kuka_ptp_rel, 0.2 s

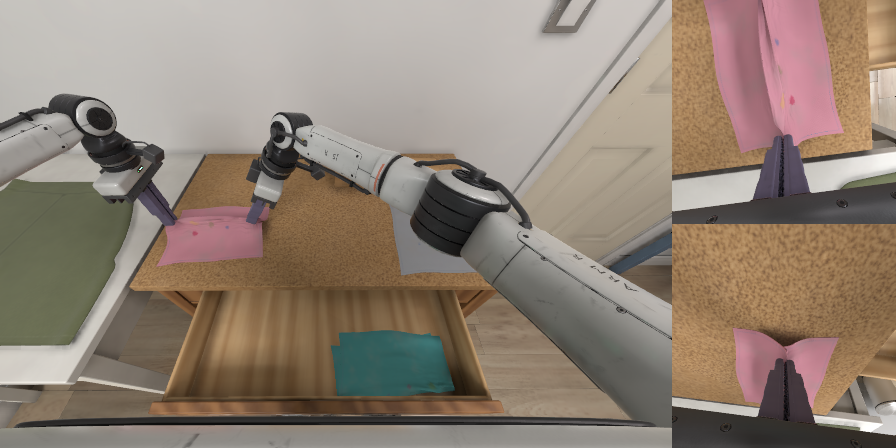R joints 76 -15 -77 36 -90 67 -45, 539 207 858, -2 50 -87, -100 -1 1, 3. L joints 77 54 -78 71 83 -89 -73, 535 416 854, 0 0 -100, -100 -1 0, 2. Torso joints 335. Base. Head 0 50. Camera 147 0 1299, 64 0 -77, 0 -100 0

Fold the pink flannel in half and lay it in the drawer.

R: PTP_REL {A1 1.45, A2 1.07, A3 0.29, A4 2.65, A5 0.25, A6 1.23, A7 2.10}
R: GRIP(0.1)
L: PTP_REL {A1 1.29, A2 0.65, A3 0.77, A4 1.25, A5 0.29, A6 -2.07, A7 0.51}
L: GRIP(0.0)
